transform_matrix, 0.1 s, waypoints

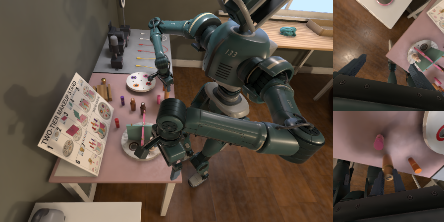R 220 -230 98, -27 -4 -96, 11 -99 1, 22. L 514 288 324, 0 0 -100, 0 -100 0, 110. Base. Camera 664 507 836, -35 -57 -74, -89 45 8
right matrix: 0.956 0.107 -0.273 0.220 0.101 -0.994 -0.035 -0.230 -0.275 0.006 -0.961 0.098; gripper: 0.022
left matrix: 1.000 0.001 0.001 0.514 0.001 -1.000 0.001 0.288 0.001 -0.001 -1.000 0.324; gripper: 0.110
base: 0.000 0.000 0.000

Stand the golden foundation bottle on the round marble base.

right matrix: 0.823 0.517 -0.236 0.236 0.498 -0.856 -0.141 -0.169 -0.275 -0.002 -0.962 0.122; gripper: 0.014
left matrix: 1.000 0.001 0.001 0.514 0.001 -1.000 0.000 0.289 0.001 0.000 -1.000 0.324
